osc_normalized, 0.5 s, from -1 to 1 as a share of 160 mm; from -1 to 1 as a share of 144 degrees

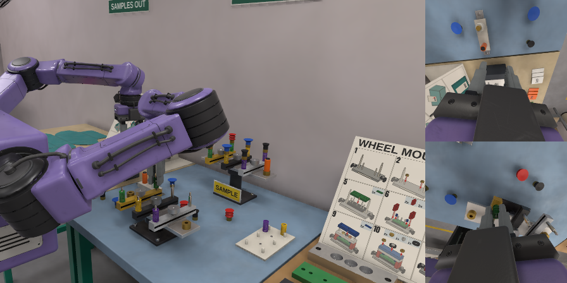R 442 -56 112, 0 1 -100, 55 -84 -1, 14. L 493 147 171, 0 -1 -100, -96 27 0, 38. Base. Camera -80 -779 477, 69 67 -27, 70 -71 4

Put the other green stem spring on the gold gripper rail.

[-0.001, 0.001, -0.029, 0.000, 0.000, 0.000, 0.47, 0.000, 0.000, 0.000, 0.000, 0.000, 0.000, 0.19, 0.000, 0.000, 0.000]
